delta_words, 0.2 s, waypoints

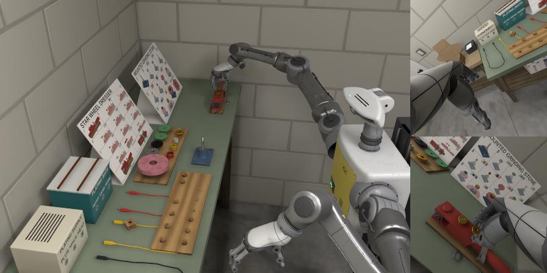R 69 990 2043, -4 100 5, -100 -4 1, 16, tips 16 32 134, 26 66 136, 7 63 135, -11 46 60. L 135 881 782, 0 100 0, 100 0 2, 104, tips 9 10 133, 25 -112 135, 7 -113 135, -11 -113 131. Base. Camera 1083, 0 53 85, 100 0 0

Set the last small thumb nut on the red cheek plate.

R down 1 cw 6 close 14t498511497i499494499m500496499r500500500 L right 0 tipaway 0 B500500500
